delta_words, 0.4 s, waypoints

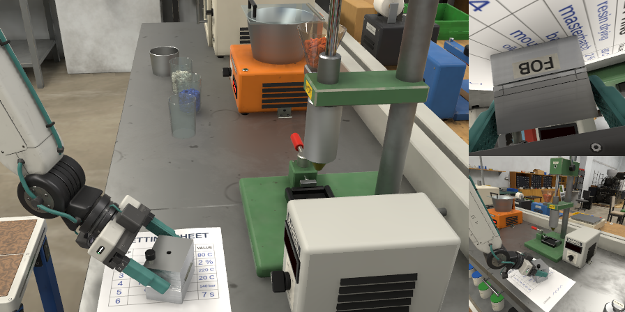R -101 552 605, 81 57 -16, 19 0 98, 90. Camera 569, 0 50 87, 100 0 0

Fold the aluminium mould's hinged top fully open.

R right 3 up 6 tipaway 0 close 40
